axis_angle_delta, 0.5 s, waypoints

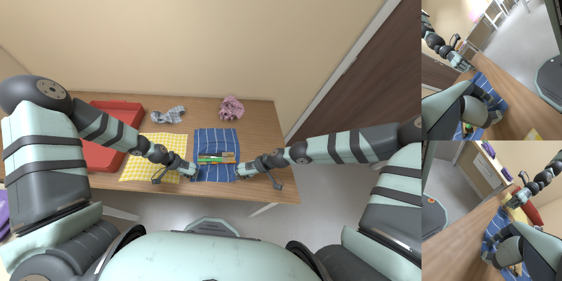R 359 -114 33, 0 0 -100, -1 100 0, 4, tips 12 27 104, 13 52 105, 5 36 62, -9 34 55. L 343 118 30, 0 0 -100, -1 100 0, 4, tips 13 -27 104, 13 -51 105, 5 -36 60, -8 -34 55. Base. Head 5 55. Camera 126 6 640, 57 5 -82, 9 -100 0

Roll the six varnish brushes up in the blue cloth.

right position: -0.1 1.2 2.5; rotation: -0.16 0.77 0.61 0.1; thumb: 0.0 0.0 0.0; index: -0.1 0.0 0.0; middle: 0.0 0.0 -0.1; ring: 0.0 0.0 -0.1
left position: -0.2 -1.0 2.2; rotation: -0.35 0.60 -0.72 0.1; gripper: 0.5; thumb: 0.0 0.0 0.0; index: 0.0 0.0 0.0; middle: 0.0 0.0 0.2; ring: 0.0 0.0 0.0
base: 0.0 0.0 0.0
